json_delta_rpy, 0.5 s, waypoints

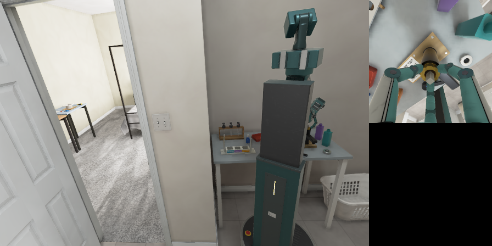R 592 -4 171, 0 -1 -100, -60 -80 1, 35, tips 0 -26 152, 21 12 151, -22 13 151. Base. Camera -1124 -257 911, 66 65 -38, 66 -74 -11

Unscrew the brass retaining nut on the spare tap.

{"arm": {"position": {"x": -0.3, "y": 0.7, "z": 0.6}, "rotation": {"roll": 0.3, "pitch": 0.0, "yaw": 52.1}, "grip": 0.25, "thumb": {"thumb_x": 0.0, "thumb_y": -1.0, "thumb_z": 0.1}, "index": {"index_x": 1.3, "index_y": 0.7, "index_z": 0.4}, "middle": {"middle_x": -0.4, "middle_y": 0.4, "middle_z": 0.6}}, "base": {"forward": -0.2, "left": 0.0, "turn_left": 0.0}}
